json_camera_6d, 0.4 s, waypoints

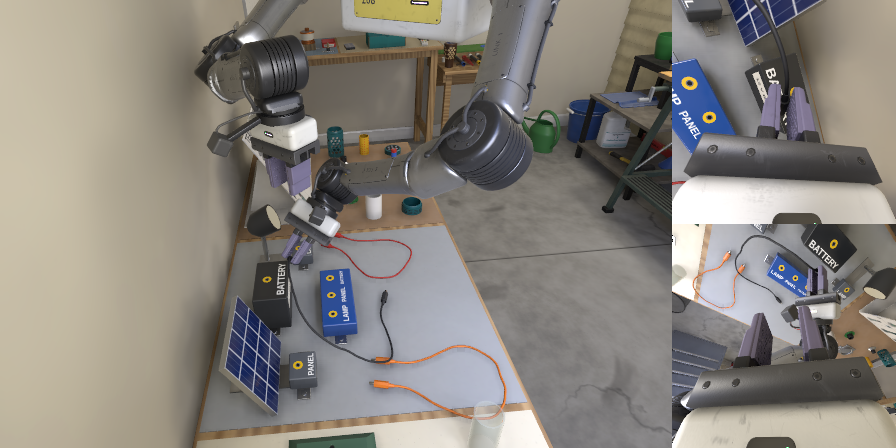R -72 -69 692, 6 82 57, -75 -34 57, 32. L -86 62 881, -53 85 1, -84 -53 13, 11. Base. Camera 697, -6 -82 -57
{"right": {"position": [-0.072, -0.069, 0.692], "rotation": [-0.657, 0.463, -0.594, -0.751, -0.339, 0.566], "gripper": 0.032}, "left": {"position": [-0.086, 0.062, 0.881], "rotation": [-0.116, -0.064, -0.991, -0.839, -0.528, 0.132], "gripper": 0.011}, "base": [0.000, 0.000, 0.000]}

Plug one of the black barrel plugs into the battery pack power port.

{"right": {"position": [-0.072, -0.069, 0.692], "rotation": [-0.657, 0.463, -0.594, -0.751, -0.339, 0.567], "gripper": 0.032}, "left": {"position": [-0.125, 0.055, 0.885], "rotation": [-0.259, -0.546, -0.797, -0.640, -0.521, 0.565], "gripper": 0.000}, "base": [0.000, 0.000, 0.000]}
